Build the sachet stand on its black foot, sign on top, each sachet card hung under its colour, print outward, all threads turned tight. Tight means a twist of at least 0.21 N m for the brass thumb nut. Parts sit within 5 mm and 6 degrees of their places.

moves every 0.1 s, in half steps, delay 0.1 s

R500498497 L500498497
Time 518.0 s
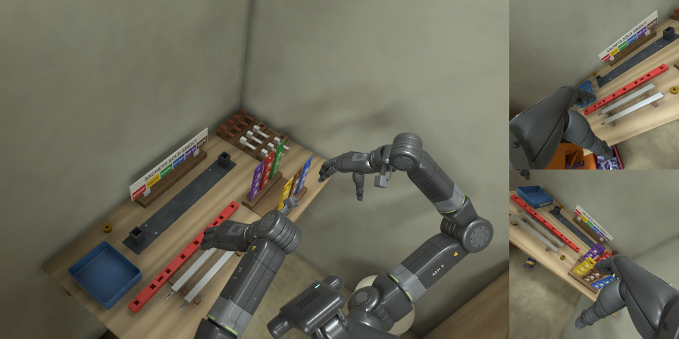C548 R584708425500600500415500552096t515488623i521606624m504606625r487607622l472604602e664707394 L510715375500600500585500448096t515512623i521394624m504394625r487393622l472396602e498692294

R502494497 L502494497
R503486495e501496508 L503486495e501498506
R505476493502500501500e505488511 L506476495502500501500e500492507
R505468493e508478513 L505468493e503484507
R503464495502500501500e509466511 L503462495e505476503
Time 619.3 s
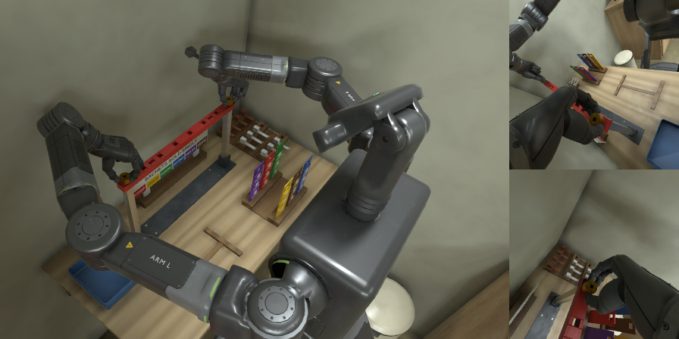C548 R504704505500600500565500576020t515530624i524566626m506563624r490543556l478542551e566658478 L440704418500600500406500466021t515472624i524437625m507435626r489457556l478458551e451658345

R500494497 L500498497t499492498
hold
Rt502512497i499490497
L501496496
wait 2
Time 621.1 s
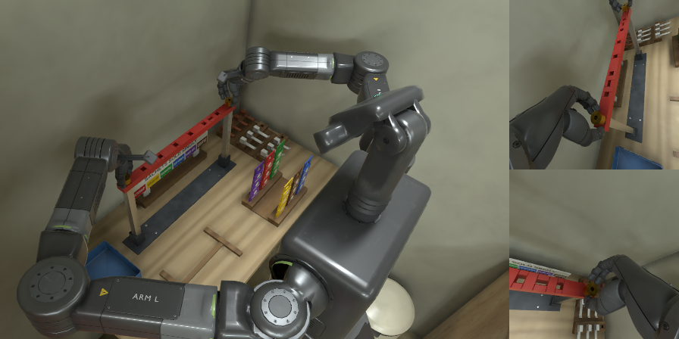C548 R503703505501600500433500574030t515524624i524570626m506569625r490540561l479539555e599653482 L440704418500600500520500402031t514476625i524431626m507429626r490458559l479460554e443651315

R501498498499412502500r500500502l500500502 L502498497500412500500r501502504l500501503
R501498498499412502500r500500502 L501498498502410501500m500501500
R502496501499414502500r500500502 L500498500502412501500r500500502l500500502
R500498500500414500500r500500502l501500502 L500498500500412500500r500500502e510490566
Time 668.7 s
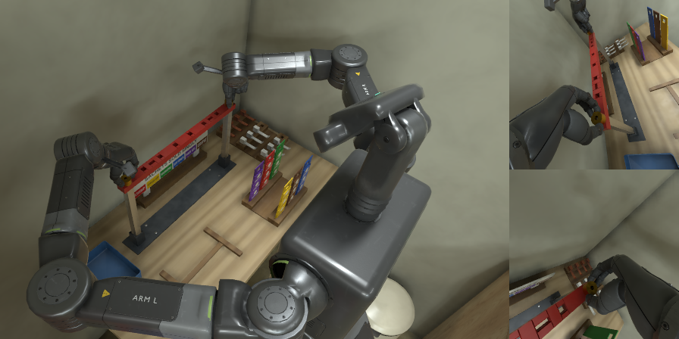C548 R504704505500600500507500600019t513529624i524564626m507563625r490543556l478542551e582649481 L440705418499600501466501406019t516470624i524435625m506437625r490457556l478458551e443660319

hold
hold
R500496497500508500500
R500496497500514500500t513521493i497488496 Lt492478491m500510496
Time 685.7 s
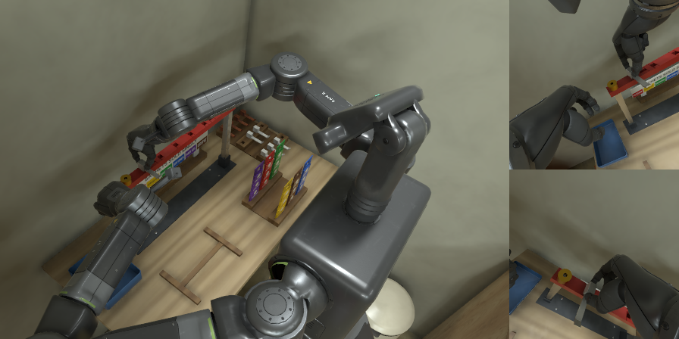C548 R449703431496600492419501559008t515531624i515562625m506545563r490543556l478542551e539648463 L446702392499598522580514441031t515477625i524430625m506430625r490460566l478461559e445660290

hold
hold
hold
Rt501510497i502490497
Rt500499500i500499500
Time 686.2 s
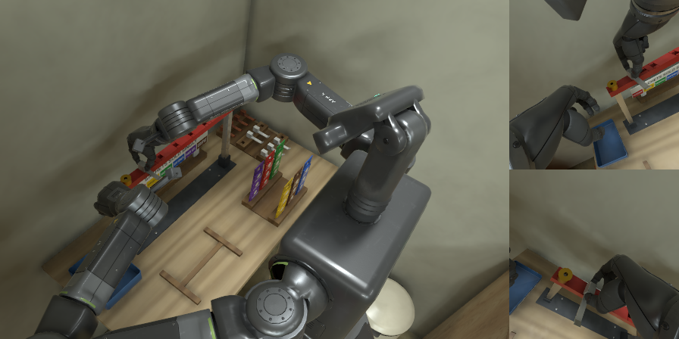C548 R449703430496600492419501559008t515531624i515562625m506545563r490543556l478542551e539648462 L446702392499598522580514441031t515477625i524430625m506430625r490460566l478461559e445660290

Ri500501500
Rt500499500i499502500
Rt500499500i500502500
Rt500498500i500502500
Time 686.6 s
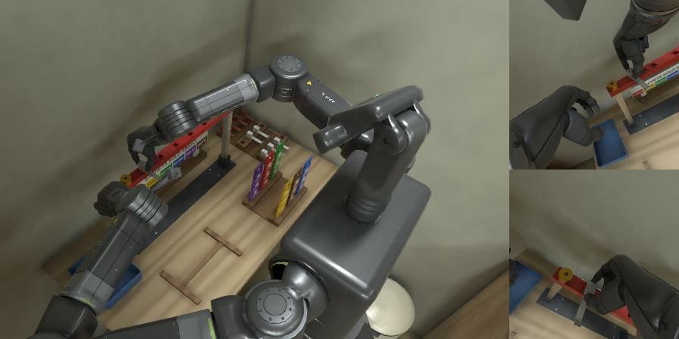C548 R449703430496600492419501559011t515528624i515565626m506545563r490543556l478542551e539648462 L446702392499598522580514441031t515477625i524430625m506430625r490460566l478461559e445660290

Rt500495500i500505500m500498503r500499504l501498502
Rm500497505l500499502
Rt500497500m500500506r500498507l501498506
Rm500500506l500500504
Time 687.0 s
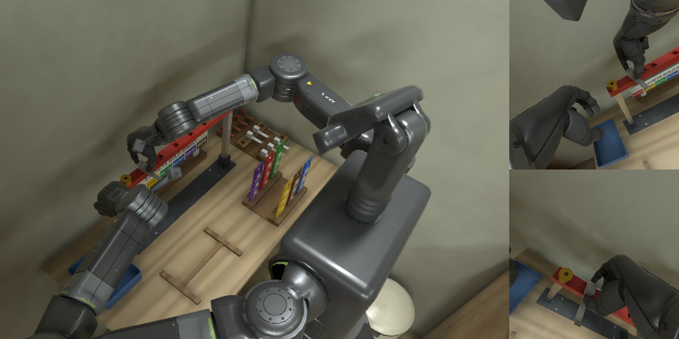C548 R449704430496600492419501559017t515524624i515569626m506542568r490541560l478540554e539648462 L446702392499598522580514441031t515477625i524430625m506430625r490460566l478461559e445660290

R503486502m500500503r500500503l500499502
R503464502m500500502r500500502l500500502
R519452502m500500502r500500502e511470506
R549456502498500499500
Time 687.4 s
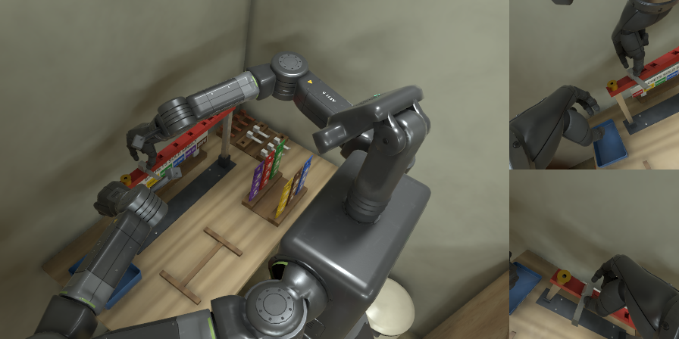C548 R450698431496600492419501559018t515524624i515570626m507543571r490541564l478540558e540645463 L446702392499598522580514441031t515477625i524430625m506430625r490460566l478461559e445660290

R579476508497500500500m500500502r500500502l500500502
R601498513497500500500m500501502r500499501
R606520524496500499500
R600534537496500499500l501499500e586518549
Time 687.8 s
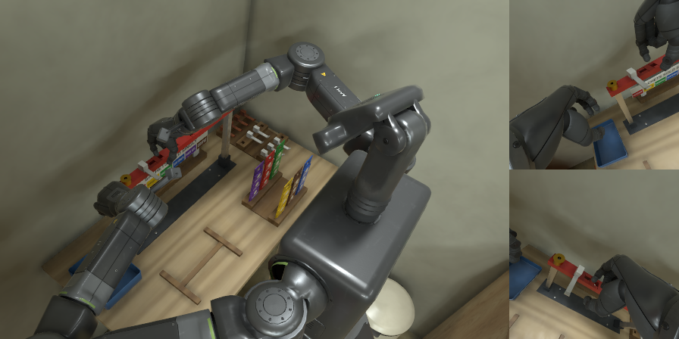C548 R467697433495599490419502559018t515524624i515570626m507543573r490540566l478540559e553645472 L446702392499598522580514441031t515477625i524430625m506430625r490460566l478461559e445660290

R591544553496500499500e597520547
R583548562
R577550570496500499500
R572548574494500501500
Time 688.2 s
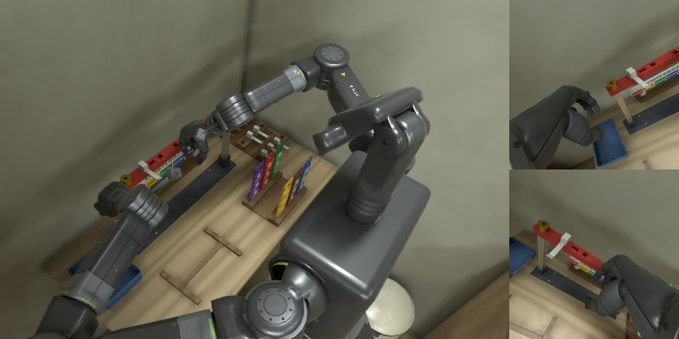C548 R485707444495599488419503559018t515524624i515570626m507544574r490540566l479539559e573650480 L446702392499598522580514441031t515477625i524430625m506430625r490460566l478461559e445660290

R569552574494500501500e601524517
R568554575496500499500
R564554577494500501500
R561554578494500501500
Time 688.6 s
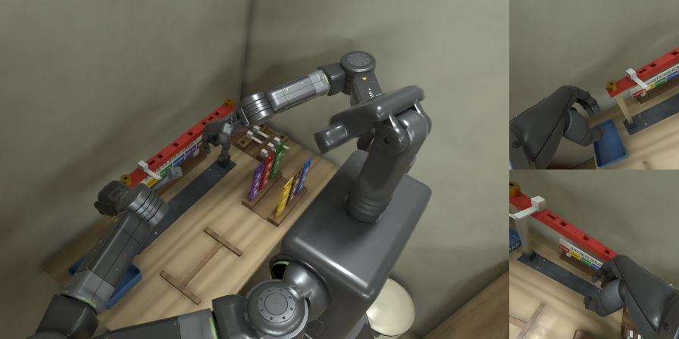C548 R498718459495599484419506558018t515524624i515570626m507544574r490540566l479539559e594655482 L446702393499598522580514441031t515477625i524430625m506430625r490460566l478461559e445660290

R561554578
R560554577497500500500
R558554578496502499500e563504491
R559554581494502501500e551502489
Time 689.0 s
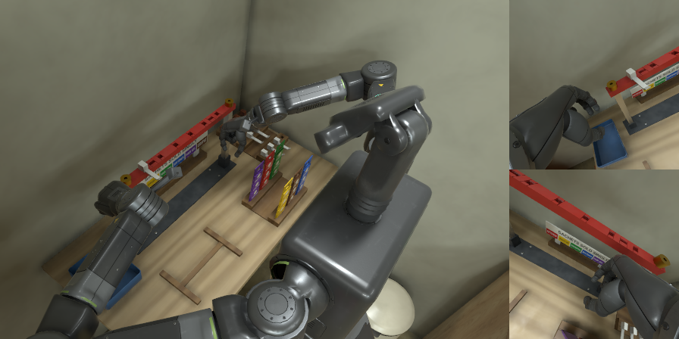C548 R511729475495598480419507558018t515524624i515570626m507544574r490540566l479539559e609658480 L446702393499598522580514441031t515477625i524430625m506430625r490460566l478461559e445660290

R556552581
R557554580497500500500
R557554580497500500500
R557554580497500500500
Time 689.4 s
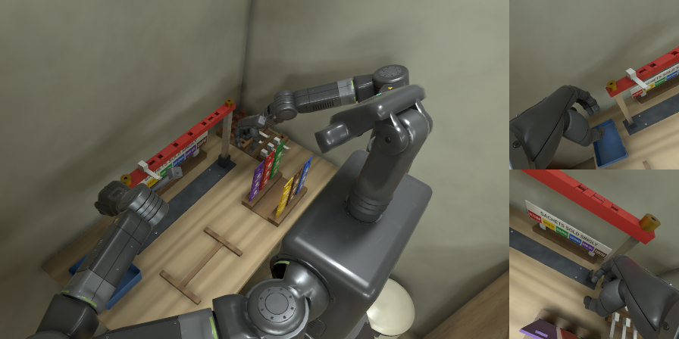C548 R523740491494597478419509558018t515524624i515570626m507544574r490540566l479539559e616659478 L446702393499598522580514441031t515477625i524430625m506430625r490460566l478461559e445660290

R558554578496500499500
R558554578496500499500
R557554580497500500500
R554554577496500502500
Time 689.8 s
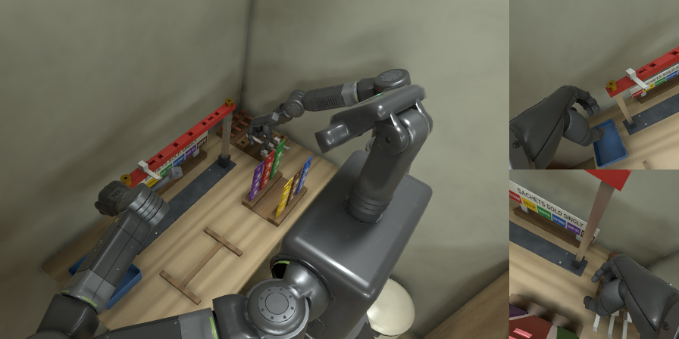C548 R535752507494597474419511558018t515524624i515570626m507544574r490540566l479539559e617662477 L446702393499598522580514441031t515477625i524430625m506430625r490460566l478461559e445660290

R547556567
R533558543
R515546519
hold
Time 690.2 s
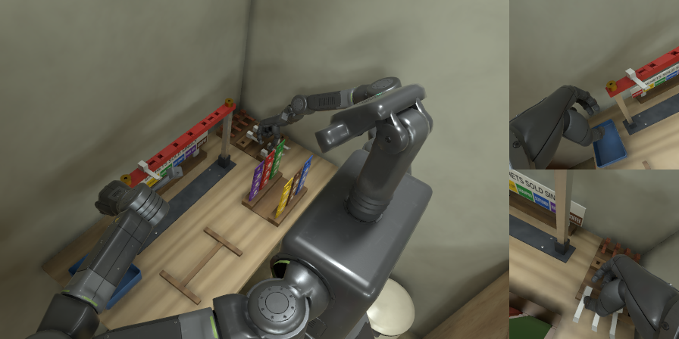C548 R542764517494596473419511558018t515524624i515570626m507544574r490540566l479539559e614670477 L446702393499598522580514441031t515477625i524430625m506430625r490460566l478461559e445660290

R500502500
hold
hold
hold
hold
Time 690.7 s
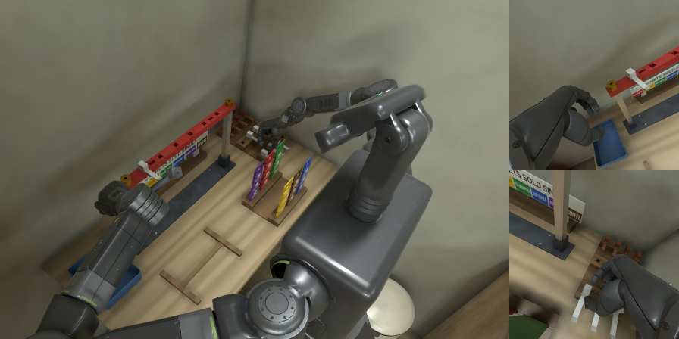C548 R542764518494596473419511558018t515524624i515570626m507544574r490540566l479539559e614670477 L446702393499598522580514441031t515477625i524430625m506430625r490460566l478461559e445660290

R498496496
R496496495
hold
hold
hold
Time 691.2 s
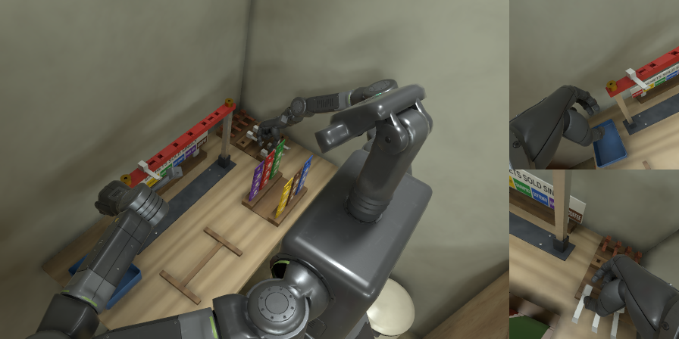C548 R542764517494596473419511558018t515524624i515570626m507544574r490540566l479539559e614670477 L446702393499598522580514441031t515477625i524430625m506430625r490460566l478461559e445660290

R500510497
R500524497500502500500
R500532497
R500530497
R500518497e490510500
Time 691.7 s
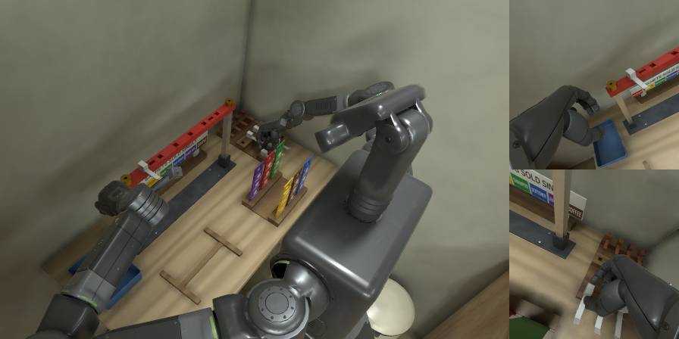C548 R541769517493596473420511559018t515524624i515570626m507544574r490540566l479539559e611674477 L446702393499598522580514441031t515477625i524430625m506430625r490460566l478461559e445660290

Re494500501
hold
hold
hold
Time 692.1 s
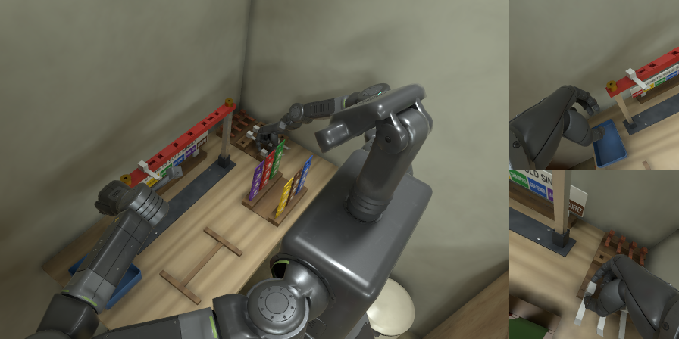C548 R541771517493596473420511559018t515524624i515570626m507544574r490540566l479539559e610674477 L446702393499598522580514441031t515477625i524430625m506430625r490460566l478461559e445659290

Rt500504501i500494500
hold
Rt500504500i500494500
Rt500506500i500494500
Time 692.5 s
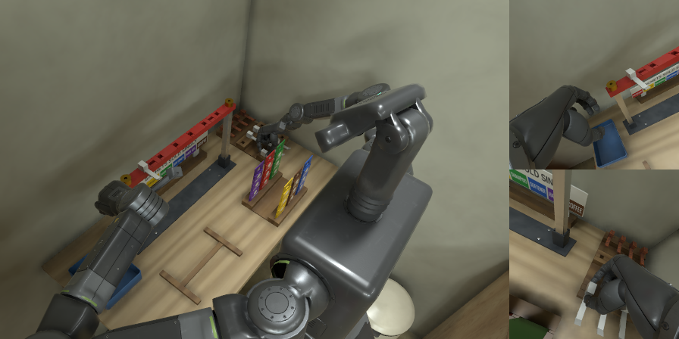C548 R541771517493596473420511559012t515527625i515565626m507544574r490540566l479539559e610674477 L446702393499598522580514441031t515477625i524430625m506430625r490460566l478461559e445659290

Rt500506500
Rt500502500i500499500
Rt501506498i502490497
Rt501514495i503482494m500500497r500500497l500501498
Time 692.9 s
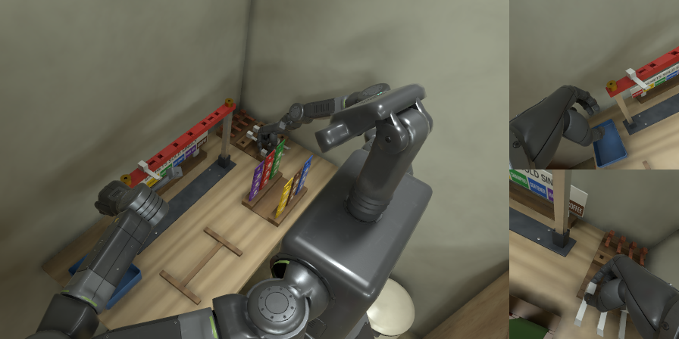C548 R541771517493596473420511559009t515529625i515563626m507544574r490540566l479539559e610674477 L446702393499598522580514441031t515477625i524430625m506430625r490460566l478461559e445659290

Rt502520493i504477491l501500497
Rm500500497r500500497
Rt502520494m500500497r500500497l501500497
Rm500500497r500500497
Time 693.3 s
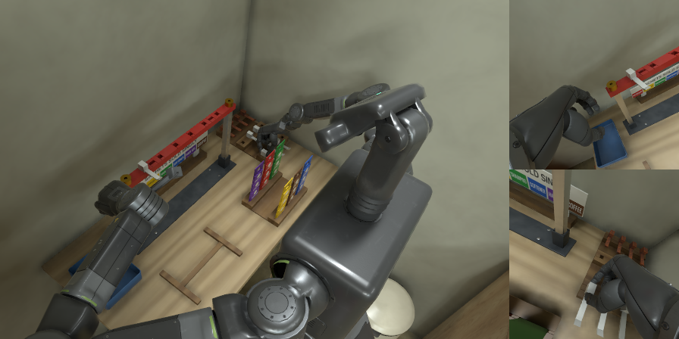C548 R541771517493596473420511559008t515530624i515562626m507544570r490540562l479539556e610674477 L446702393499598522580514441031t515477625i524430625m506430625r490460566l478461559e445659290

R500484497t502520493m500500497r500500497l500500498
R500462497m500500497r500500497l500500498
R494440488
R484426472m500500497r500501498l500501498
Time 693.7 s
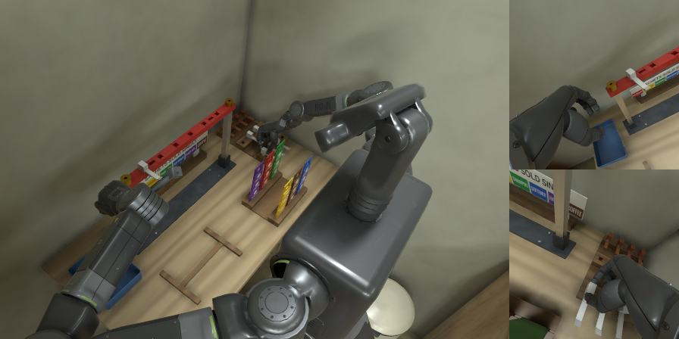C548 R541765517493596473420511559008t515530624i515562626m507544567r490539559l479539553e613670477 L446702393499598522580514441031t515477625i524430625m506430625r490460566l478461559e445659290

R467422451
R455424435m500500497
R448428424499500502500m500501498r499501499l500501499e512458501
R448430424
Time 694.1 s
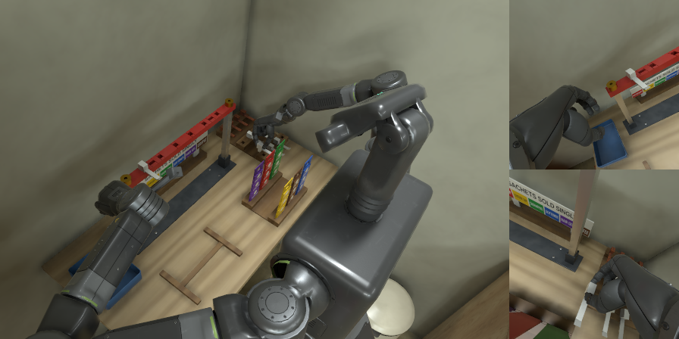C548 R533751505493596473420510559008t515531624i515562626m507544564r490540558l479540552e617661478 L446702393499598522580514441031t515477625i524430625m506430625r490460566l478461559e445660290

R446430423
R449430422r500501499l500501499
R449430422
R448430424
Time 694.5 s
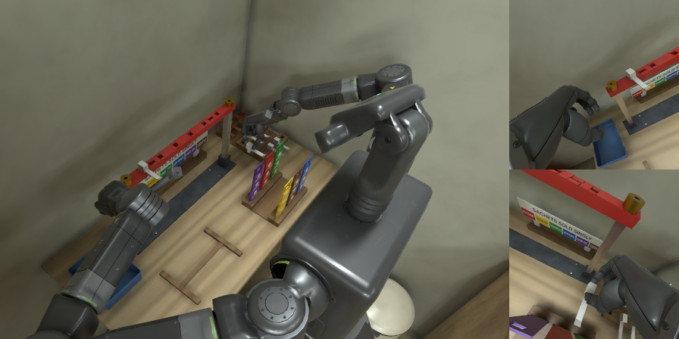C548 R522737490493596473420510559008t515531624i515562626m507545563r490541556l478542551e617657478 L446702393499598522580514441031t515477625i524430625m506430625r490460566l478461559e445660290

R446430423r500502499
R446430423e464480510
R446430423
R446432423
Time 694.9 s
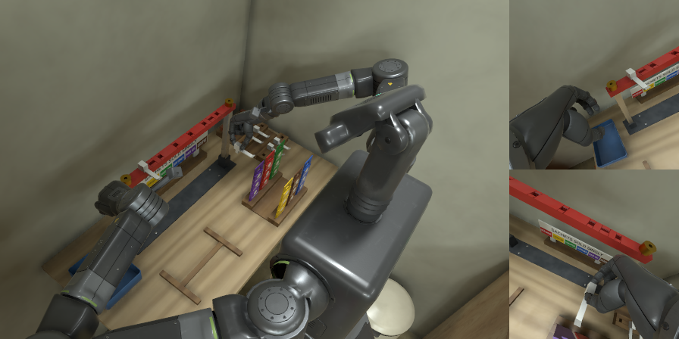C548 R510723475493596473420510559008t515531624i515562626m507545563r490543556l478542551e610654480 L446702393499598522580514441031t515477625i524430625m506430625r490460566l478461559e445660290

R445432424
R444432426
R441432426e428468505
R439436428e417462499
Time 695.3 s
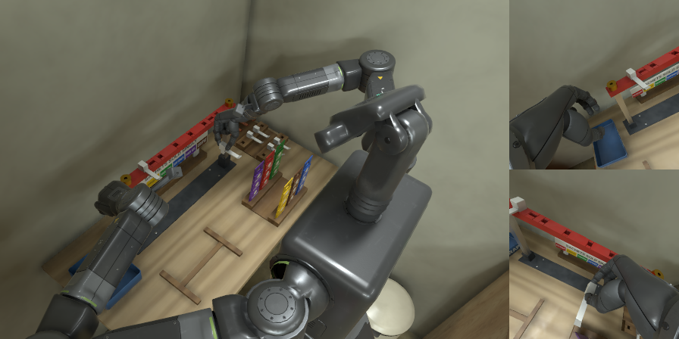C548 R499710461493596473420510559008t515531624i515562626m507545563r490543556l478542551e597649481 L446702393499598522580514441031t515477625i524430625m506430625r490460566l478461559e445660290

R434436429
R430438433
R424442438
R415450447
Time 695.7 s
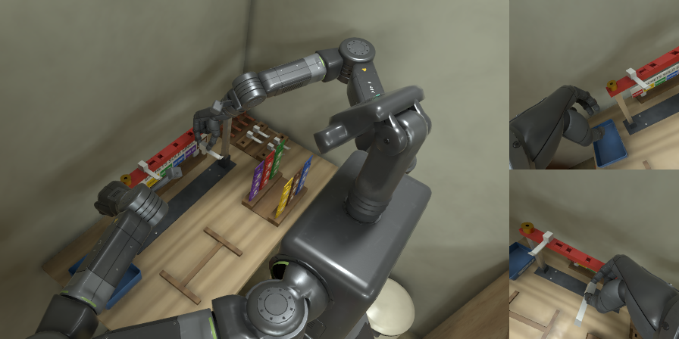C548 R484698448493596473420511559008t515531624i515562626m507545563r490543556l478542551e579642480 L446702393499598522580514441031t515477625i524430625m506430625r490460566l478461559e445660290

R405464462
R395478479e403484465
R406500493
R430518499
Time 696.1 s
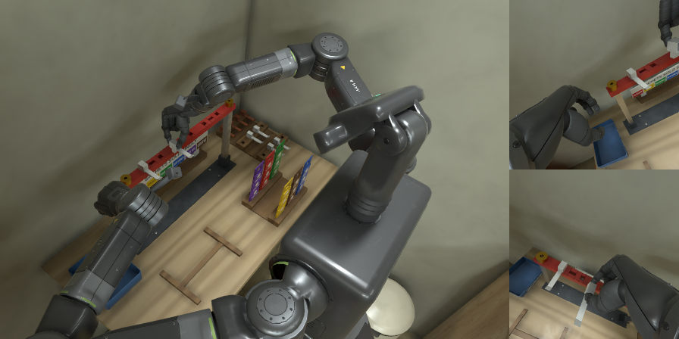C548 R464693443494596473420511558008t515531624i515562626m507545563r490543556l478542551e560639474 L446702393499598522580514441031t515477625i524430625m506430625r490460566l478461559e445660290

R462524501
R486514502
hold
hold
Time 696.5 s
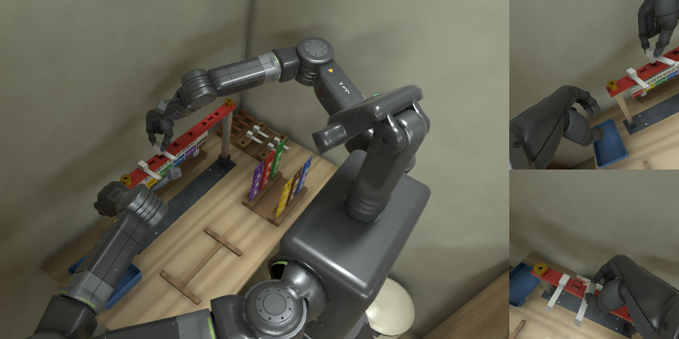C548 R458697443493596473420511559008t515531624i515562626m507545563r490543556l478542551e555642472 L446702392499598522580514441031t515477625i524430625m506430625r490460566l478461559e445660290

hold
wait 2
R503498502
hold
R504498501
